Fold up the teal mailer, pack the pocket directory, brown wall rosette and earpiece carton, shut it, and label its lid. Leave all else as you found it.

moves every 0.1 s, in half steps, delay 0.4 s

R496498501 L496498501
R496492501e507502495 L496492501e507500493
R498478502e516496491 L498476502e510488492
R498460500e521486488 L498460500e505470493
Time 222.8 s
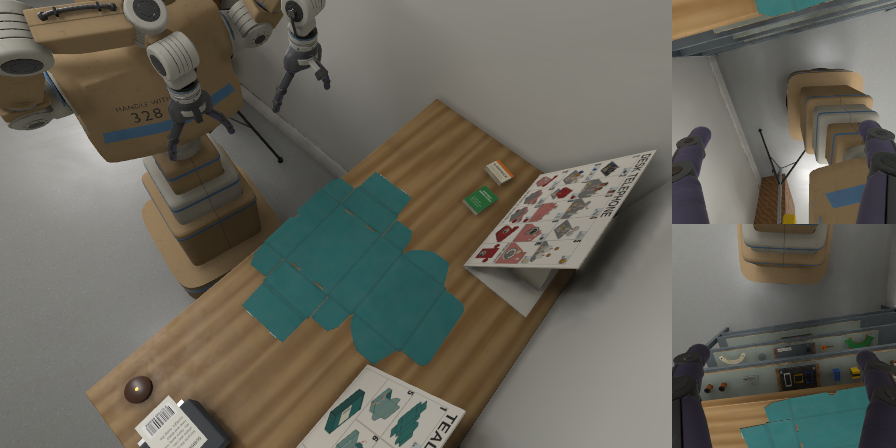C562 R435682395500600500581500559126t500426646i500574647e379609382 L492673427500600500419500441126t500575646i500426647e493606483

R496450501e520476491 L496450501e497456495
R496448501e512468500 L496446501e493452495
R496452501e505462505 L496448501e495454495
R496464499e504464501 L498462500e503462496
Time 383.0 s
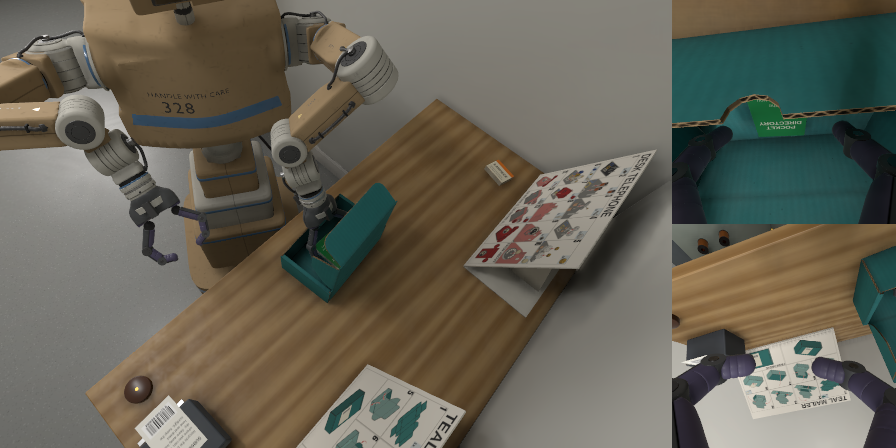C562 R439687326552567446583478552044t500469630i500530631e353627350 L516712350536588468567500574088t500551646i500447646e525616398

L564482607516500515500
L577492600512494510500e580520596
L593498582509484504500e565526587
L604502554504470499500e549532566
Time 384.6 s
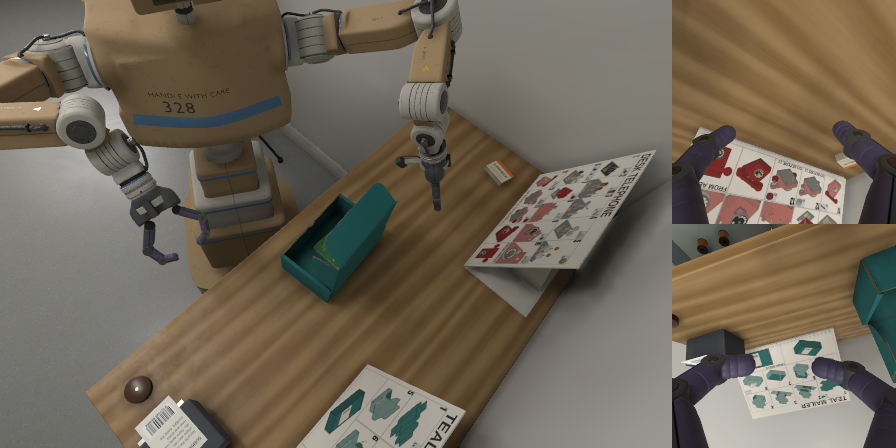C562 R439687326552567446583478552044t500469630i500530631e353627350 L587701382538592501500498600086t500552646i500449647e560621431

L599508581502472488500e518536511
L597506583504474489500e515538507
L597506583504474487500e513544496
L598506585504472487500e507550483
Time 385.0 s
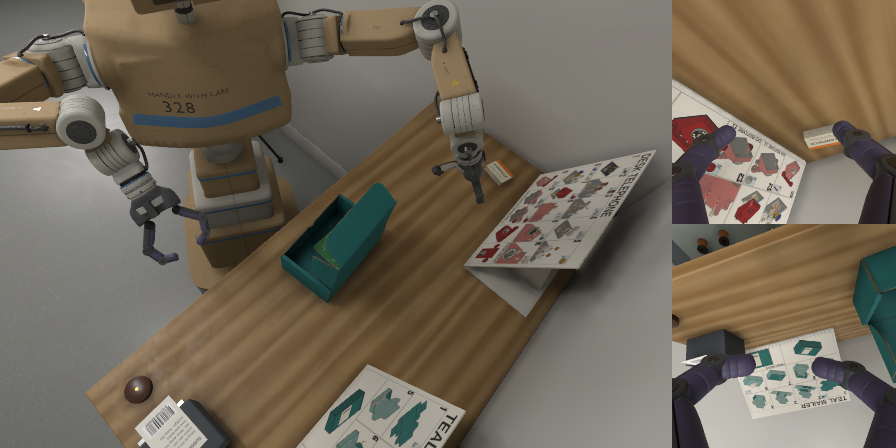C562 R439687326552567446583478552044t500469630i500530631e353627350 L608703391544589511477499597086t500552646i500449647e562626432

L577504569504478489500e502544476
L536500537e501526484
L510496514
hold
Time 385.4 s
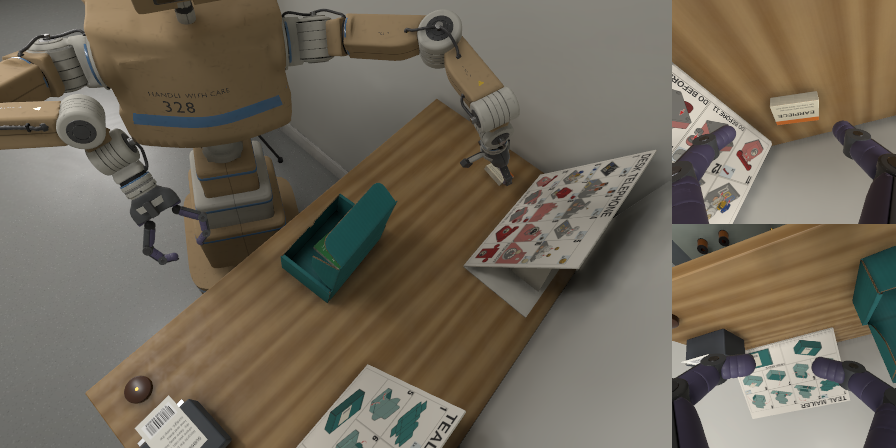C562 R439687326552567446583478552044t500469630i500530631e353627350 L628705408547586522459499591086t500552646i500449647e566633434

hold
L497522504500498500500
L500546502e501536484
L502556502500498500500e501546482
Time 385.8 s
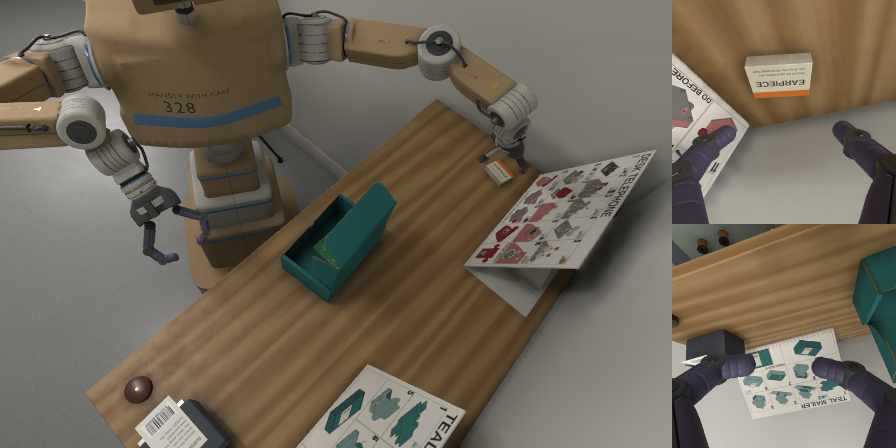C562 R439687326552567446583478552044t500469630i500530631e353627350 L638706416548583528450500587086t500552646i500449647e566639432

L500552502e501542486
L498538502
L495526503
L495522503
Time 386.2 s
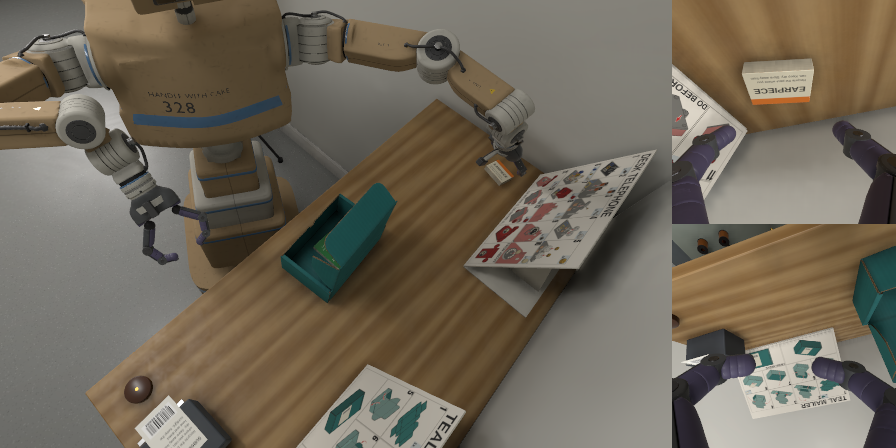C562 R439687326552567446583478552044t500469630i500530631e353627350 L639712416548583529449500586086t500552646i500449647e566644430

L495520503
L496512501
hold
hold
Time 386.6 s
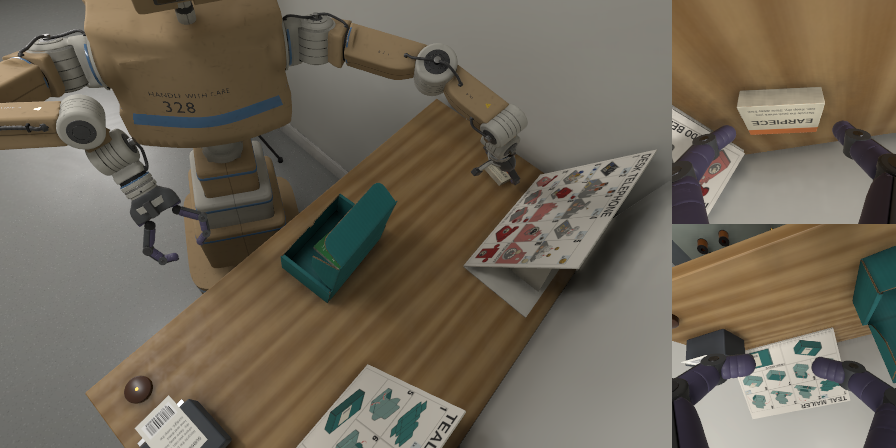C562 R439687326552567446583478552044t500469630i500530631e353627350 L639721417548583529449499586086t500552646i500449647e567649429

hold
hold
hold
L496494501
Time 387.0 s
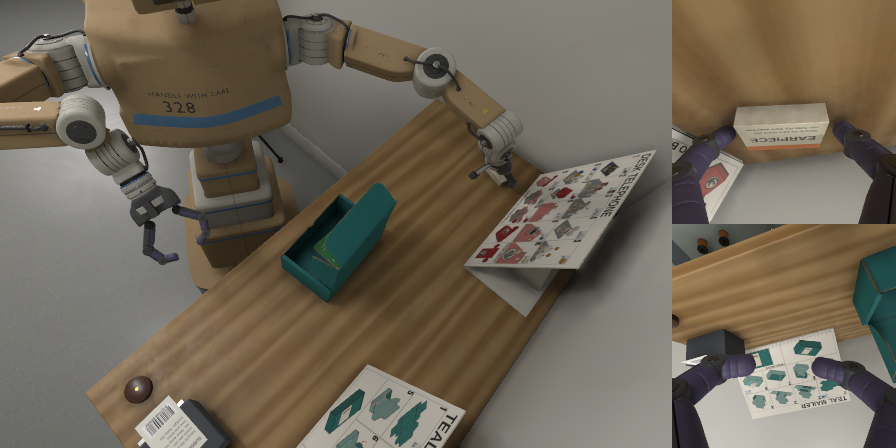C562 R439687326552567446583478552044t500469630i500530631e353627350 L639724416548583529449500586086t500552646i500449647e567650429

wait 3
Lt500496500i500504500
hold
Lt500496500i500504500
Li500504500
Lt500498500i500504500
Lt500503500i500504500
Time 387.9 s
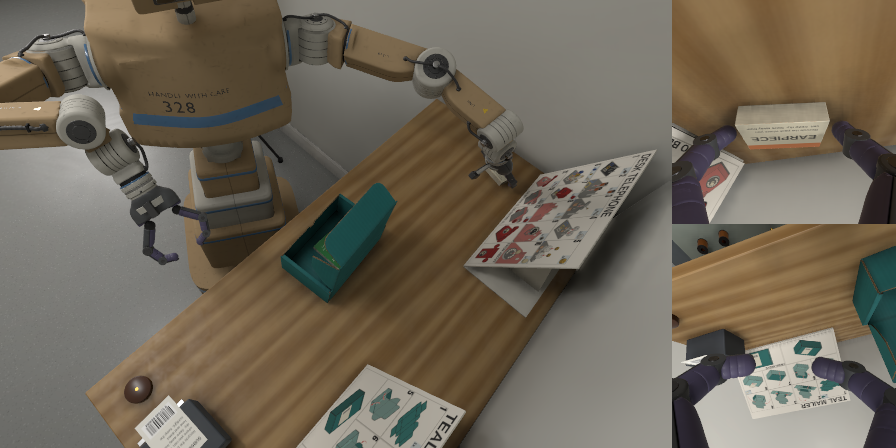C562 R439687326552567446583478552044t500469630i500530631e353627350 L639724416548583529449500586081t500549646i500451647e567650429

Li500504500
Li500505500
Li500505500
Li500505500
Li500505500
Li500505500
Li500505500
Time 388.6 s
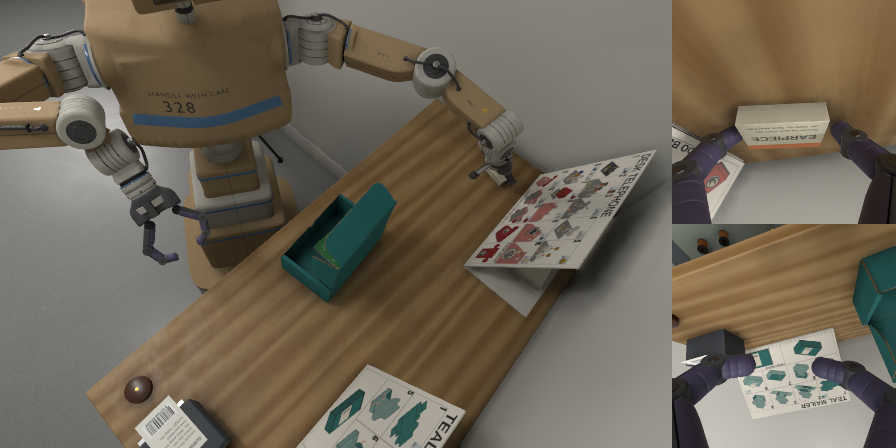C562 R439687326552567446583478552044t500469630i500530631e353627350 L639724416548583529449500586076t500550646i500457647e567650429

Li500505500
Li500505500
Lt500498500i500501500
Lt500493500i500506499
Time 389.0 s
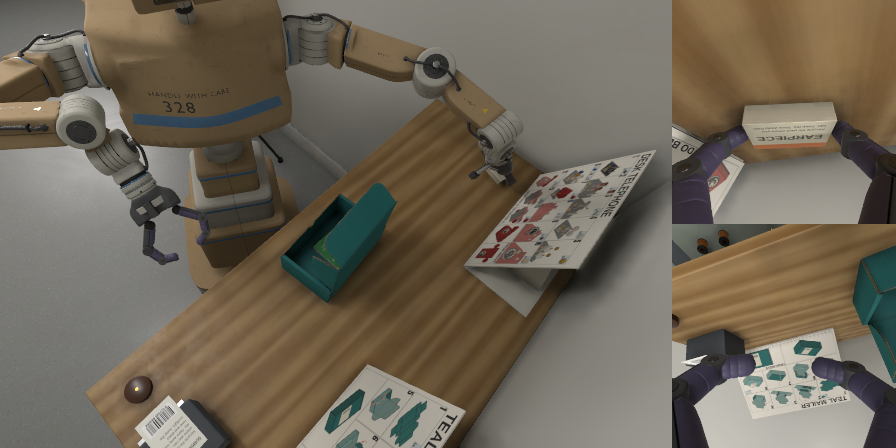C562 R439687326552567446583478552044t500469630i500530631e353627350 L639724416548583529449500586070t500550646i500463647e567650429

Lt500489499i500511497
Lt500487499i500516496
hold
Lt500488499i500517496
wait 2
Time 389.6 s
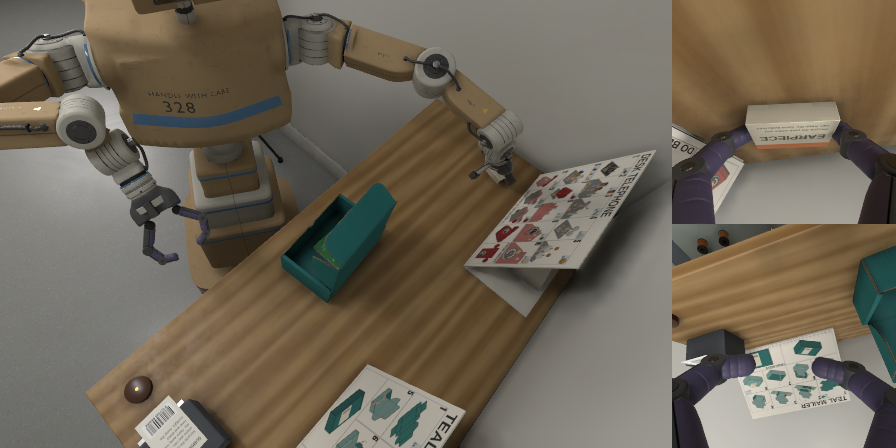C562 R439687326552567446583478552044t500469630i500530631e353627350 L639724416548583529449500586065t500548646i500466647e567650429

L494458501500498500500
L489422496500500500500
L463418479500508502500
L437432458497516504500e502448521
L416452438497522508500e492440511
L403470429498524510500e485446493
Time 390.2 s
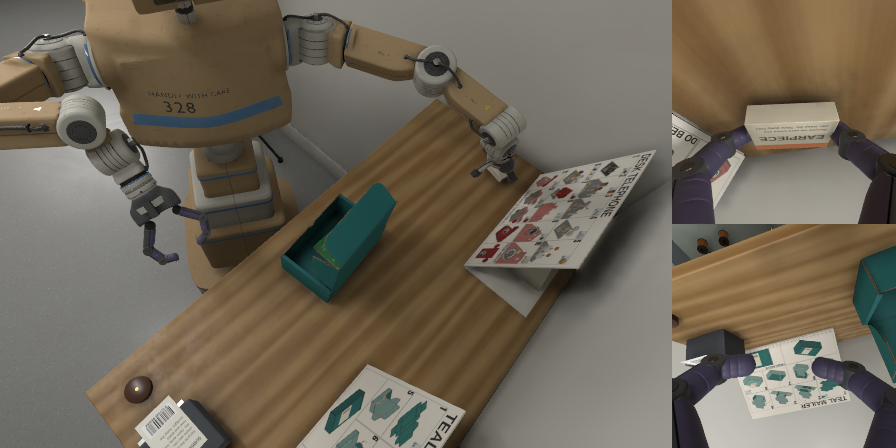C562 R439687326552567446583478552044t500469630i500530631e353627350 L639716416548583529449500586064t500547646i500466647e566646429

L396480426498526510500e482454485
L396482424498528510500e480460478
L395480428498528512500e476462473
L395480432498528512500e477466471
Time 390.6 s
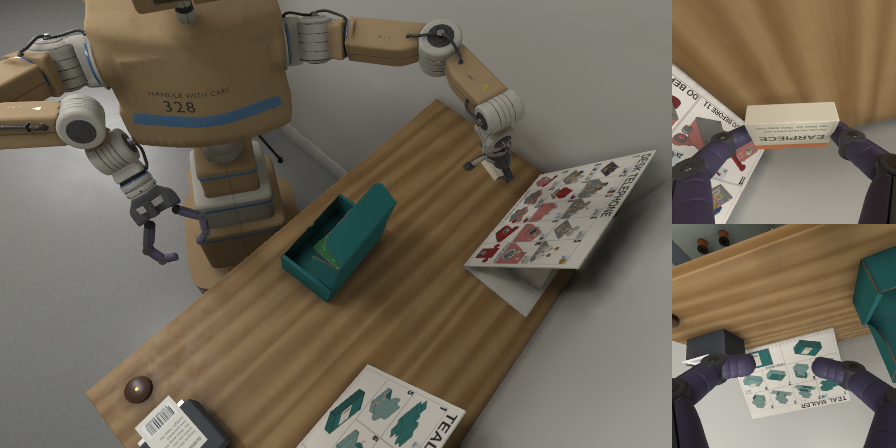C562 R439687326552567446583478552044t500469630i500530631e353627350 L626707405548585521460500592064t500547646i500466647e567637434

L386482443498532512500e481468484
L379482460499538514500e485470495
L373484485503544517500e492472513
L371484505505550517500e492468523
